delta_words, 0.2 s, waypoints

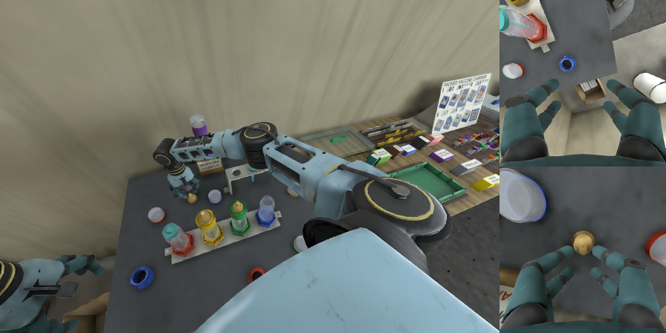R -255 587 377, 0 100 0, -78 0 -63, 25, tips 19 -21 130, 19 21 130, -19 20 130, -19 -20 130. L -337 409 22, 0 100 0, 0 0 -100, 66, tips 19 41 131, 19 -41 131, -19 -41 131, -19 41 131. Base. Camera 630, 0 76 65, 100 0 0

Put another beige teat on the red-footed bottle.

R down 3 tipaway 0 close 12t500506499i500489497m500489497r500511497 L right 1 open 1i500500501m500500500r500500500 B500500500
